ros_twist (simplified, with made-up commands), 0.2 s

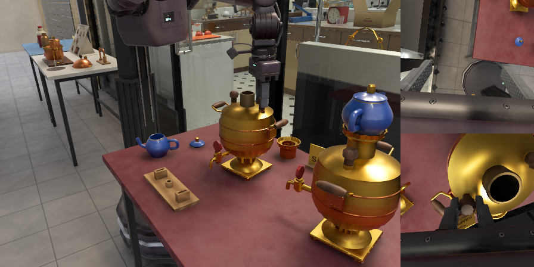R 622 -272 246, 1 0 -100, -66 75 0, 25. L 342 261 462, 33 -28 -90, -42 -90 12, 110. Base. Camera 932 -1118 540, -48 78 -40, 86 51 -4

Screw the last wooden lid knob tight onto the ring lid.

right_twist: {linear: {x: 0.000, y: 0.002, z: 0.000}, angular: {x: 0.02, y: -0.01, z: -2.09}}
right_gripper: {position: 0.000}
left_twist: {linear: {x: 0.000, y: 0.000, z: 0.000}, angular: {x: 0.00, y: 0.00, z: 0.00}}
left_gripper: {position: 0.110}
cmd_vel: {linear: {x: 0.000, y: 0.000}, angular: {z: 0.00}}
